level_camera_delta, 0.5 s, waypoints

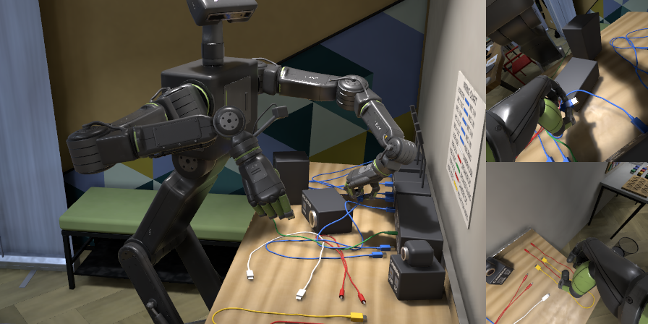R 95 506 1067, 46 84 29, 19 22 -96, 8, tips 18 31 106, 18 64 108, 6 44 74, -10 40 66, -21 39 60. L 343 684 1520, 6 98 21, 92 2 -39, 4, tips 19 -32 107, 18 -58 109, 6 -45 63, -10 -42 56, -22 -42 51. Base. Camera 794, 0 35 94, 100 0 0

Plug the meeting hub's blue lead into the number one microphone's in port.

R500500500500500500499t500500500i500500500m500500500r500500500l501500499 L528505547500501500496t502477486i505521485m500501500r500500500l501501501 B500500500
